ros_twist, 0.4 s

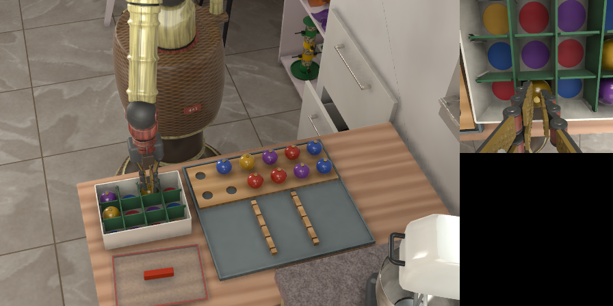R 496 -264 74, 0 1 -100, -19 -98 -1, 10. Base. Camera 1717 -641 1557, -61 31 -73, 43 90 3

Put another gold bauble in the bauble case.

twist: {linear: {x: -0.003, y: 0.000, z: -0.001}, angular: {x: 0.00, y: 0.01, z: -0.01}}
gripper: {position: 0.025}
cmd_vel: {linear: {x: 0.000, y: 0.000}, angular: {z: 0.000}}
